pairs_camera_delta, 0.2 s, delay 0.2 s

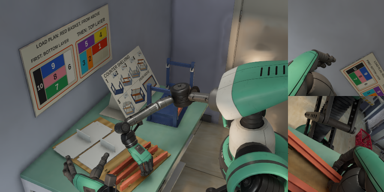R 3 326 1450, 1 84 54, 81 31 -50, 17, tips 15 30 125, 21 62 126, 4 62 125, -12 62 122, -28 63 110. L -174 191 995, -7 -57 82, 99 -10 1, 96, tips 15 12 123, 21 -106 124, 4 -106 125, -13 -107 122, -28 -104 102. Base. Camera 1886, -2 -84 -54

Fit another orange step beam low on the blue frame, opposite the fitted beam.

R: position x=+1 y=+1 z=-2 rotation rx=-0.5 ry=+0.1 rz=-0.1 grip=-2 thumb thumb_x=+0 thumb_y=+1 thumb_z=+0 index index_x=+0 index_y=+2 index_z=-1 middle middle_x=+0 middle_y=-5 middle_z=+0 ring ring_x=+0 ring_y=-8 ring_z=+0 little little_x=+0 little_y=-7 little_z=+0 | L: position x=+0 y=+0 z=+0 | base forward=+0 left=+0 turn_left=+0.0
